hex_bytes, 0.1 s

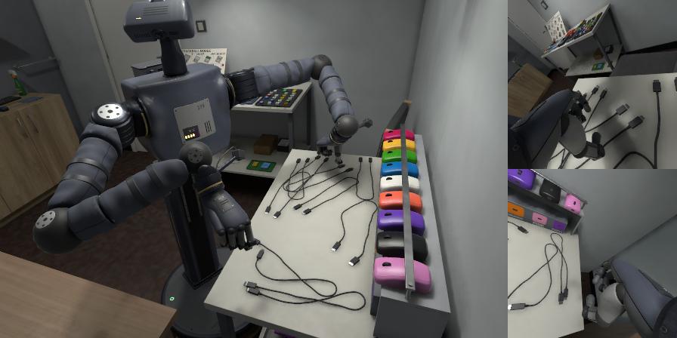R -77 511 523, 0 100 0, 63 0 -78, 12, tips 17 27 106, 18 66 108, 6 43 74, -10 40 66, -21 39 59. L 254 613 1055, 4 100 5, 37 3 -93, 27, tips 17 -16 108, 17 -73 108, 6 -43 74, -10 -40 66, -21 -39 60. Base. Camera 672, -4 51 86, 100 8 0

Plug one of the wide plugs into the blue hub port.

800800800800800800DFC8008008008008008008008008008008008008008008008337D982B806804783DCC8047E27FE800800800800800800800800800800800800800800800
